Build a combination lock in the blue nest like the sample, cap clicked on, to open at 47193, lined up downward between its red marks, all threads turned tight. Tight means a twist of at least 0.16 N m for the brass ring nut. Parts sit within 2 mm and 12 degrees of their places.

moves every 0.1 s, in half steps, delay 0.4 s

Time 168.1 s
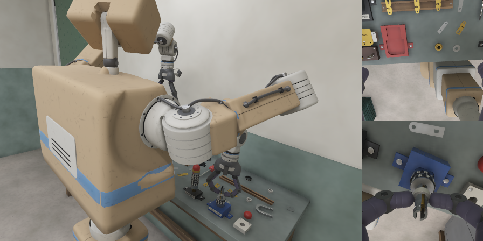C520 R548628416495600496592503461015t500483629i500514630e569524380 L487563498500600500571500430126t500575646i500426647e433492491

R499498498
hold
Ri500497500
Rt500501500i500499500
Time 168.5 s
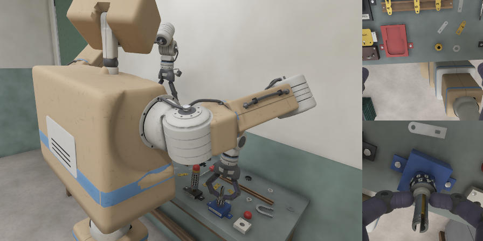C520 R547630416495600496592503461014t500483629i500514630e569526381 L487563498500600500571500430126t500575646i500426647e433492491

Rt500499500i500501500
Rt500497500i500503500
Rt500496500i500504500
R498498499
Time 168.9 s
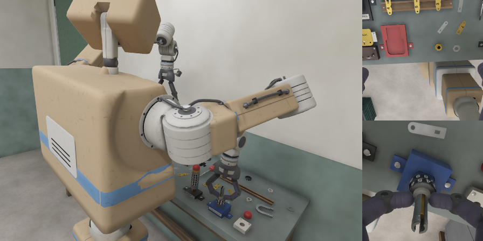C520 R547630416495600496592503461014t500483629i500514630e570526381 L487563498500600500571500430126t500575646i500426647e433492491

Rt500498500
hold
Rt500501500
Rt500501500i500501500
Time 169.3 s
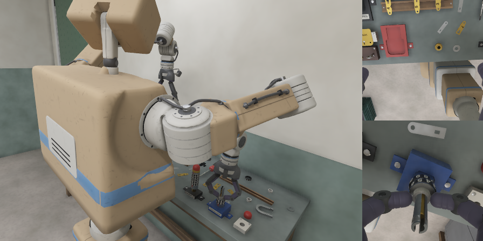C520 R548630416495600496592503461019t500480630i500516630e570526381 L487563498500600500571500430126t500575646i500426647e433492491

hold
Ri500502500
hold
hold
R499474498t500495500i500506501
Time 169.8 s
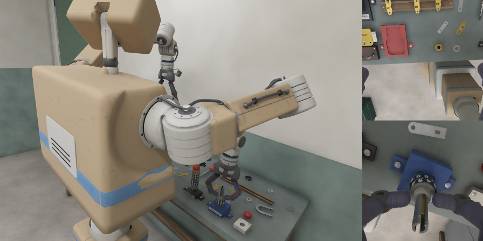C520 R547630416495600496592503461022t500479630i500518629e569526381 L487563498500600500571500430126t500575646i500426647e433492491

R499448498t500491501i500512501
R500424500500504500500i500509501
R501412502498512499500
R510418514498538499500i500501500e486448487
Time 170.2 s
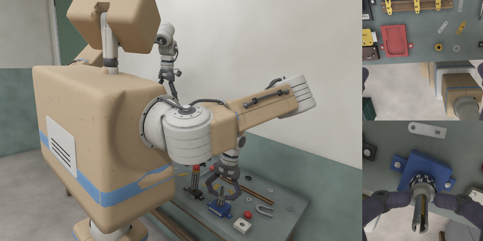C520 R547630416495600496592503461023t500479630i500519629e569526381 L487563498500600500571500430126t500575646i500426647e433492491

R519438526497566497500e487470499
R527466532497582495500e492496510
R528488534497586495500e495512520
R528498534498588494500e496516522
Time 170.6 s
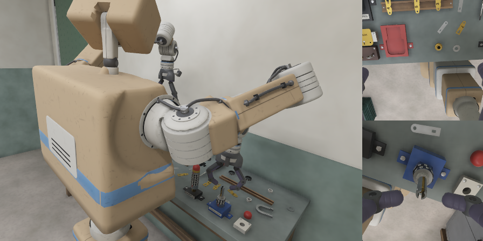C520 R548616416495600496591503458041t500471630i500529630e569517377 L487563498500600500571500430126t500575646i500426647e433492491

R528498536498592494500
R528498534499590496500
R528498534499590496500
R528498534498588494500
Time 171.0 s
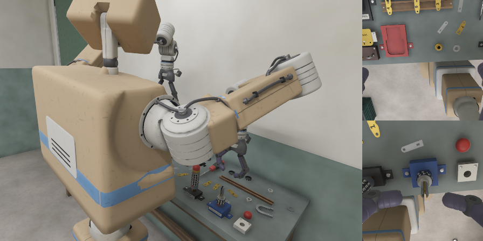C520 R553608423496600496555499417042t500470631i500529630e567513378 L487563498500600500571500430126t500575646i500426647e433492491

R528498534498588494500
R528500534501592496500e484514531
R528498534501590496500e480510532
R528496534501590496500e478514535
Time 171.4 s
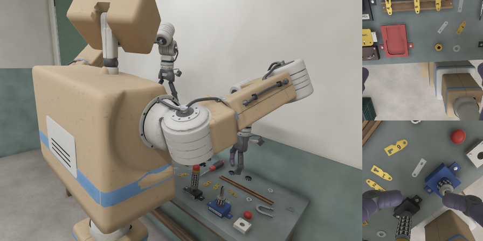C520 R560608431496600497491497400042t500470631i500529630e566518382 L487563498500600500571500430126t500575646i500426647e433492491

R527498532501592496500e477520537
R528498534501592496500e470520541
R528498534501588496500e464522545
R524498529501576498500
